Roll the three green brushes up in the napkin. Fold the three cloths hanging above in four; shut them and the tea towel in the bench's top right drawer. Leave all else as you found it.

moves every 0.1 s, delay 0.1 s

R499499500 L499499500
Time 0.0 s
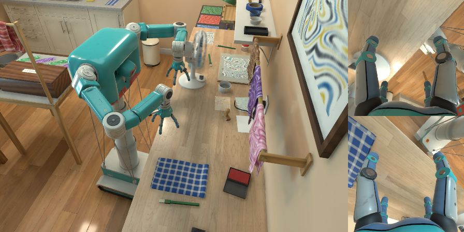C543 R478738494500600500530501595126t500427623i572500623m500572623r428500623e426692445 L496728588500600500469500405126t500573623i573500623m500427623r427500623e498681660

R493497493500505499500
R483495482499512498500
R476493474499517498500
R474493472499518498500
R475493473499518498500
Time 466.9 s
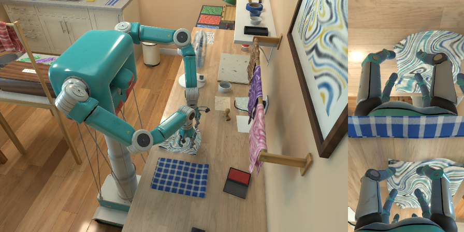C543 R510758475504600499445503584058t500464624i536500623m500536623r464500624e455697425 L517758513503600499555498417059t500536623i536500623m500464623r464500623e502649562

R511518500501500503500 L510518494
R506512499 L505513496500500501500
R502509499 L502509499
R501507500 L501506499
R500507500 L500506499
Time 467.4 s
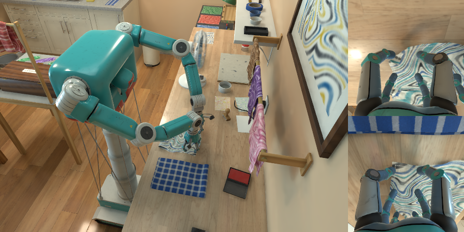C543 R515766475500600501445499584059t500464624i537500623m500536623r463500624e457695435 L522767511499600500555501417060t500537623i537500623m500464623r463500623e500663559

R500506500 L500506500
R499506500 L500505500
R499505500 L500505500
R499503500
L499500500
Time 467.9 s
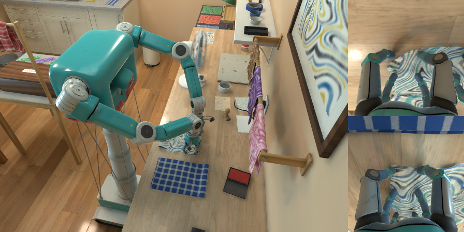C543 R515770475500600501445499584059t500464624i537500623m500536623r463500624e457696437 L522770511499600500555501417060t500537623i537500623m500464623r463500623e499666558

hold
hold
R500500500
L499499500
R499501500 L499500500
Rt500499500i499500500
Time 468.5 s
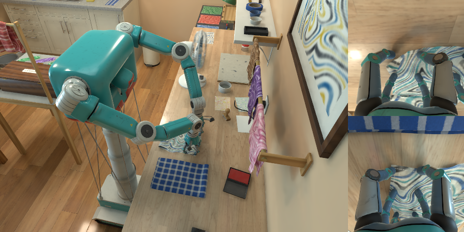C543 R515770475500600500445500584059t500464624i537500623m500536623r463500623e457696437 L522771511499600500555500417060t500537623i537500623m500464623r463500623e499667558

Rt500499499r500500499
Rt500505500i496500500m500496500r505500500 L500499500t500496500i496500500m500505500r504500500
Rt500505500i495500500m500495500 Lt500495500i495500500r505500500
Rt500505500m500495500 Li495500500m500506500r505500500
Rt500505500i495500500m500495500r505500500 Lt500495500i495500500m500506500r505500500
Ri495500500m500495500r505500500 Lt500495500i495500500r505500500
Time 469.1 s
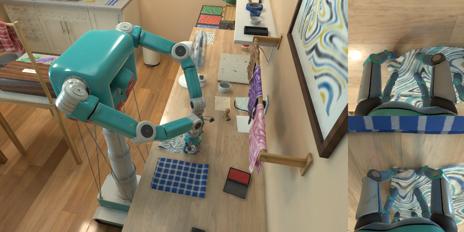C543 R515770475500600500445500584051t500468623i534500623m500532623r467500623e457696437 L522771511499600500555500417051t500532623i533500623m500468623r467500623e499667558

Lt500496499i494500498m500506498r506500498
Rt500503499i496500499m500495499r505500499 Lt500492497i487500496m500513495r513500496
Rt500508497i490500497m500489496r511500496 Lt500489496i483500494m500517493r517500494
Rt500511496i485500495m500484494r515500494 Li488500496m500513496r513500496
Ri489500496m500489496r511500496 Lt500506503i508500504m500491504r492500504
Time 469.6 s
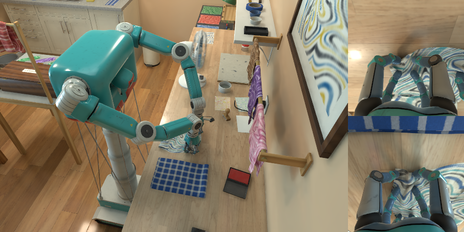C543 R515770475500600500445500584037t500475622i526500622m500525622r475500622e457696437 L522771511499600500555500417027t500522620i519500620m500482619r481500620e499667558

Rt500503500i496500500m500497500r503500500 Li513500505r487500505
Rt500499502i502500502m500502502r498500502
Rt500498502i504500503m500504503r496500503
Rt500498502
Ri503500502m500503502r497500502
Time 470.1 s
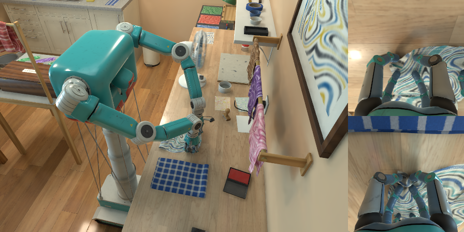C543 R515771475500600501445500584024t500481621i520500621m500518621r482500621e457696437 L522771511499600500555500417041t500528623i527500623m500473623r473500623e499667558

Lm500499500
Ri502500501m500502501r498500501
hold
Rt500501500i499500499m500498499r502500499 Lt500499500i499500500m500501500r501500500
R498500499t500505498i494500497m500493497r507500497 L498498500t500494498i492500498m500508498r508500498
R497500498t500508497i489500496m500488495r512500495 Lt500490496i486500495m500514495r514500495
Rt500508497i488500496m500488495r512500495 Lt500488495i483500493m500517493r517500493
Rt500506498i491500496m500491496r509500496 L499498500t500491497i488500495m500513495
